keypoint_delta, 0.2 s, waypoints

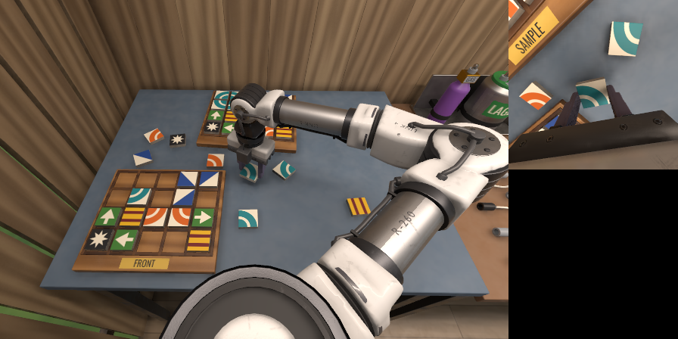R -8 545 427, 1 100 1, 88 0 -48, 49. Base. Head 0 52. Camera 595, 0 79 62, 100 0 0

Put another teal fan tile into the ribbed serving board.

R415477496508501491494501508 B500500500
